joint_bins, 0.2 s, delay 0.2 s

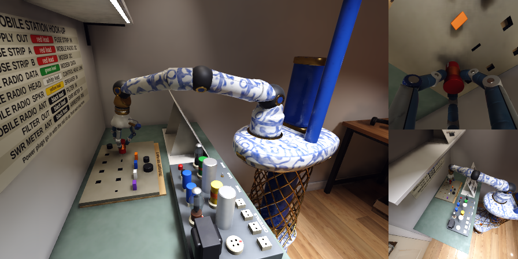R joints 5 72 -52 50 52 67 -48, 660 -285 75, 12 -9 -99, 99 7 11, 28, tips 0 -22 146, 19 12 147, -20 11 145. Torso joints 576. Base. Camera 756 566 497, -45 -80 -40, -88 48 3

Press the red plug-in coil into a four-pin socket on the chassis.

109 114 116 149 131 132 126 24 128 129 127 127 127 127 129 128 127 128 128 128 128
